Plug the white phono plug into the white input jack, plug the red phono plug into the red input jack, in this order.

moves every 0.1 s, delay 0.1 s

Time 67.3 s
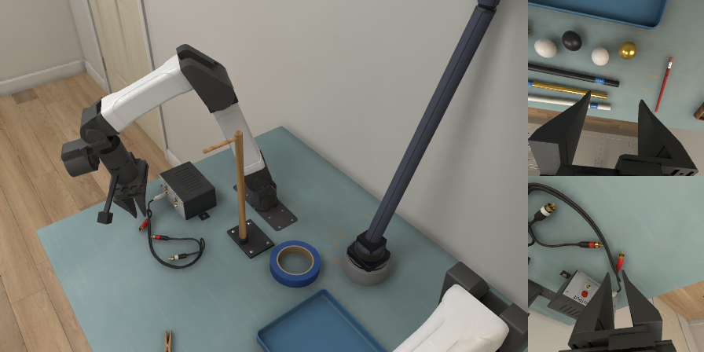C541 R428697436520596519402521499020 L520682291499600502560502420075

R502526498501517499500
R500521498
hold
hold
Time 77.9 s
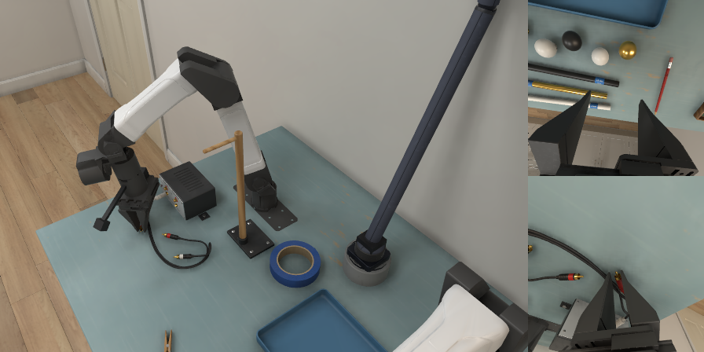C541 R428707435514598511401513510016 L520682291499600502560502420075

R511497521510489499500
R511496522509492499500
R510496519
R509495515506496499500
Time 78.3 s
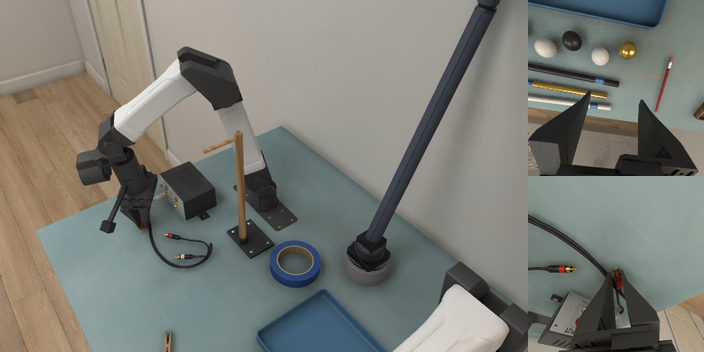C541 R429707438513598518401512503016 L520682291499600502560502420075

hold
hold
hold
R503496508505496502497
R500496508507494505500
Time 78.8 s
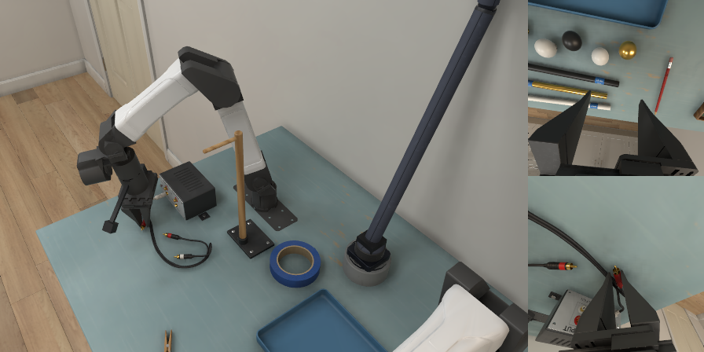C541 R429707439512597519401512502016 L520682291499600502560502420075

R499496510510492506500
R498497513512492506500
R499504514513493504500
R502510515511494501500
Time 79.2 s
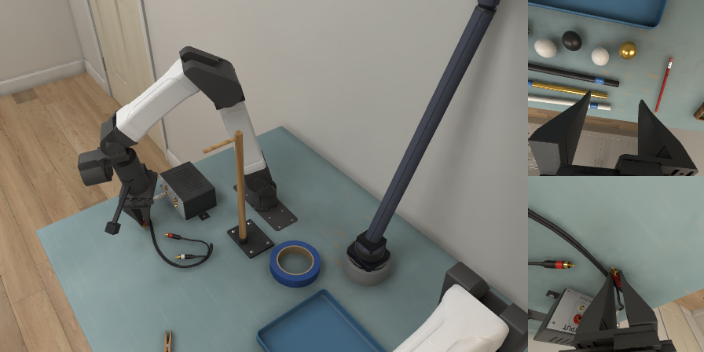C541 R429707439509597523400510499013 L520682291499600502560502420075

R503511514509496500500
R503510513
hold
R503510512507498499487
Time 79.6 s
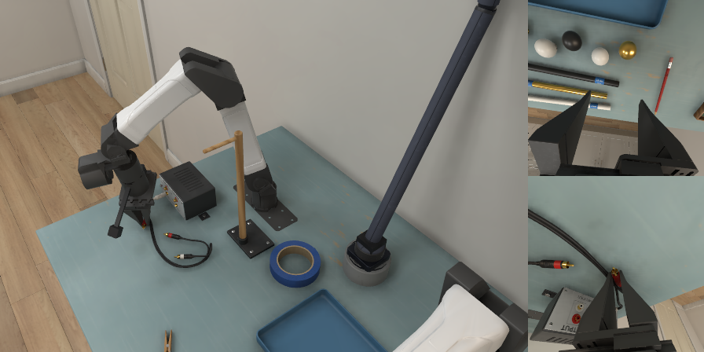C541 R429707440507596527400509496013 L520682291499600502560502420075

hold
R504509512507498499500
hold
hold
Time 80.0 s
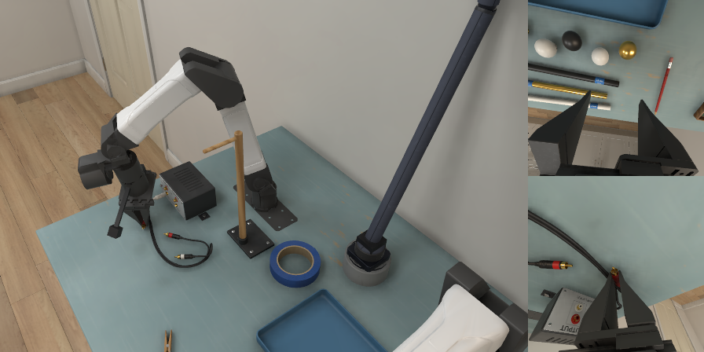C541 R428707440507596527400508496010 L520682291499600502560502420075

hold
R504509512507498499509
R504509511505498499500
R504506505498499499509
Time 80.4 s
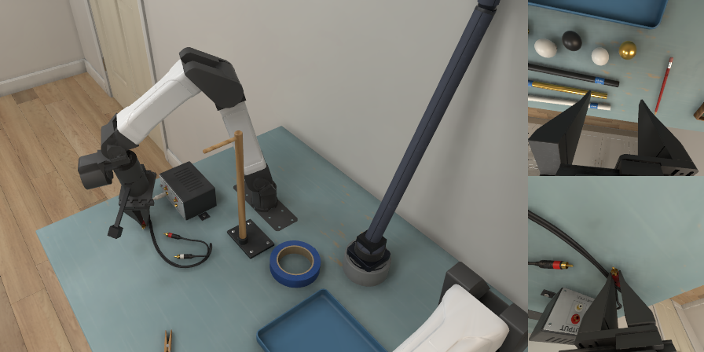C541 R428707440507596528400508496010 L520682291499600502560502420075

R504503499490500499509
R504503496483500499509
R504504496478501499509
R504505496477500499509
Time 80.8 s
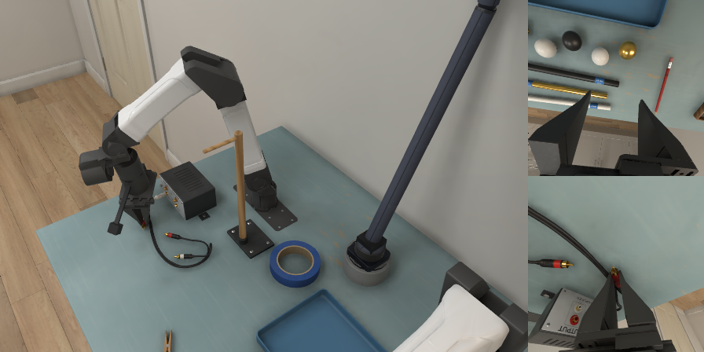C541 R428707440507598518400508497011 L520682291499600502560502420075

R505506496476499498500
R507511496478499496509
R509515496481499494500
R509516496486498494509
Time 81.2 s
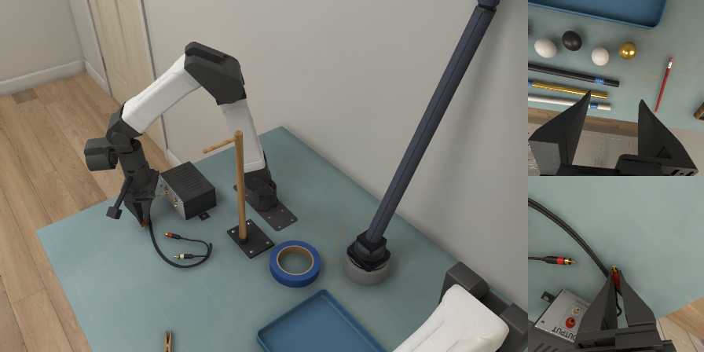C541 R428707439509600497400509497011 L520682291499600502560502420075

hold
R509517497
hold
R509517498499498496490
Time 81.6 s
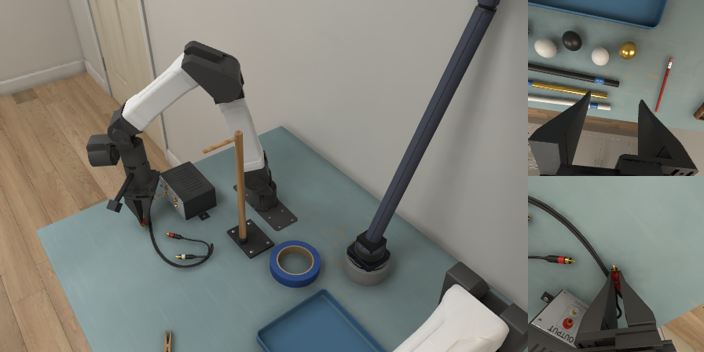C541 R429707439510599491401510496011 L520682291499600502560502420075

hold
R508514499
R502500498501498499500
R496484496502496502500
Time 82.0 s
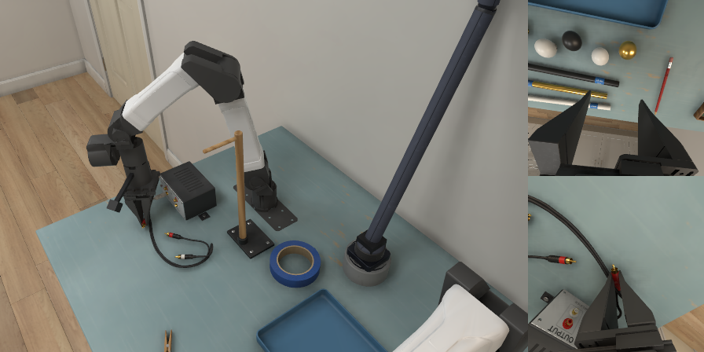C541 R429707439510599490401510495010 L520682291499600502560502420075

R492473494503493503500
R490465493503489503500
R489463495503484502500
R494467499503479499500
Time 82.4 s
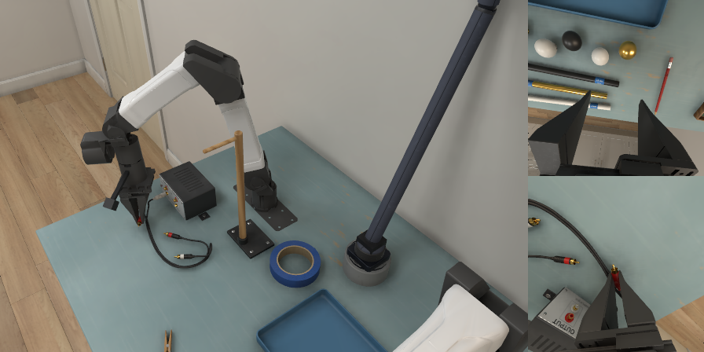C541 R426702436508599491401508490010 L520682291499600502560502420075

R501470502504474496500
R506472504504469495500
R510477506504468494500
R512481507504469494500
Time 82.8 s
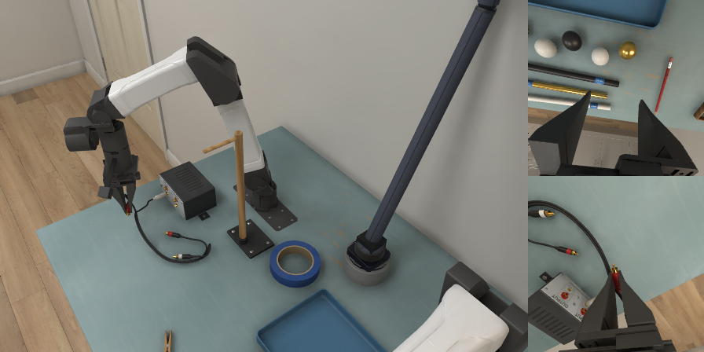C541 R422692435506600494404504471010 L520682291499600502560502420075

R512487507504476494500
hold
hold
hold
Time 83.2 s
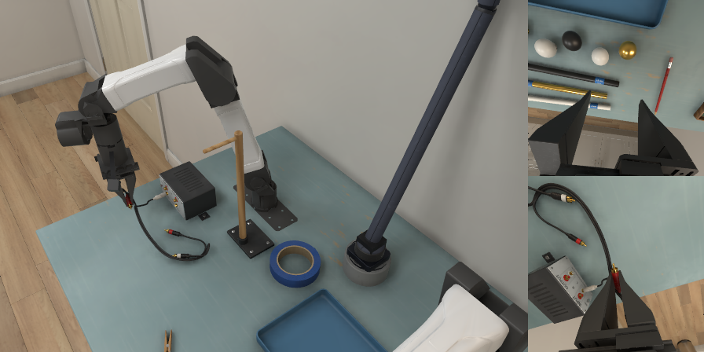C541 R425687436510599497413508452010 L520682291499600502560502420075

hold
hold
hold
hold
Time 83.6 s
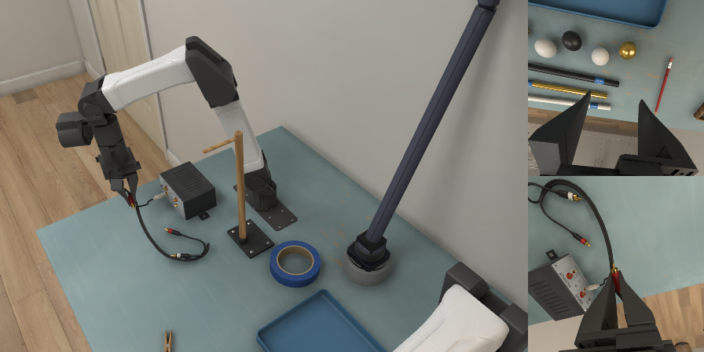C541 R425687437511599498413509451010 L520682291499600502560502420075

R500502504502491497500
R500502506503483496500
R500502509503473495500
R500502512504465494500
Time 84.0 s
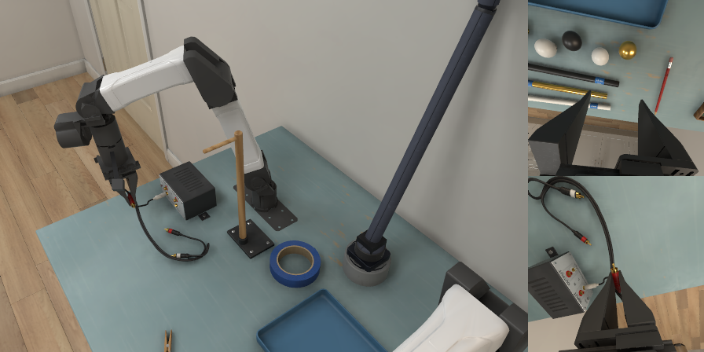C541 R425687437512599499416510446010 L520682291499600502560502420075

R502502514504458493500
R503502517504454492500
R503501518505452491500
R503501519505450492500
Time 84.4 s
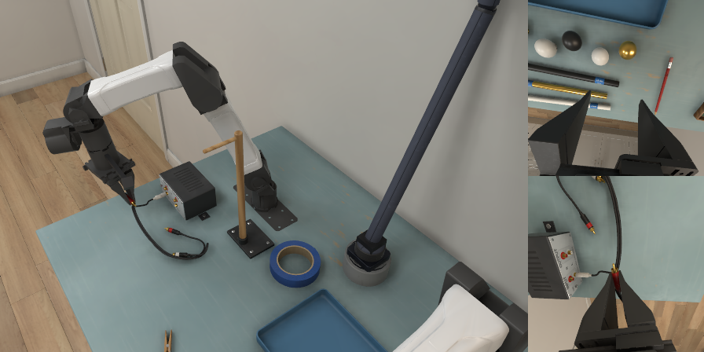C541 R424688439515599505439513422010 L520682291499600502560502420075

R504501520507450494500
R505502520508450497500
R505504521511450499500
R505507522513451500500
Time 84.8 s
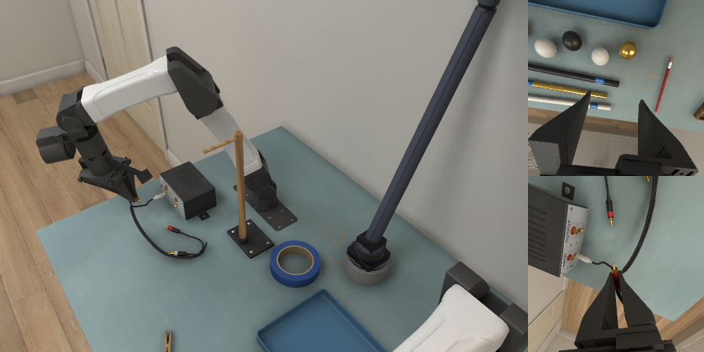C541 R425689443514597517482520404010 L520682291499600502560502420075

R503507523514451502500
R499503522515452505500
R494500522515452507500
R492500521516454507500
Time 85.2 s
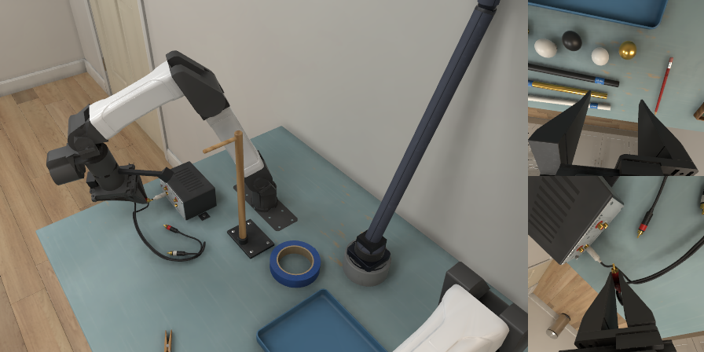C541 R429693447506594533524530408010 L520682291499600502560502420075

R491501521516457506500
R491503520516463506500
R492503518514470505500
R493502515511478505500
